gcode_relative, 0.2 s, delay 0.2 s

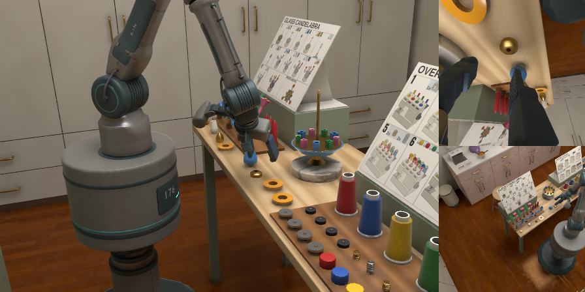R 401 83 833, -6 57 -82, -99 6 11, 56. Base. Camera 738 -1107 1330, -32 88 -36, 94 33 -5

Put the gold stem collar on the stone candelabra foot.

G91 G1 X-0.6 Y0.5 Z0.0
